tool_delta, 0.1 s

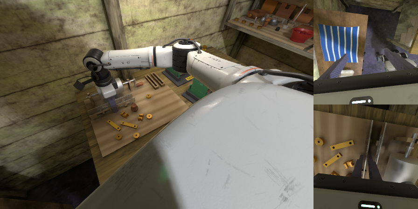R -208 499 394, 0 100 0, -52 0 85, 18. L -561 233 -88, 0 100 0, 69 0 72, 128. Base. Head -46 50. Camera 528, 0 77 64, 100 0 0

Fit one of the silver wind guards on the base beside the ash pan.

R500500500500500500484 B500500500
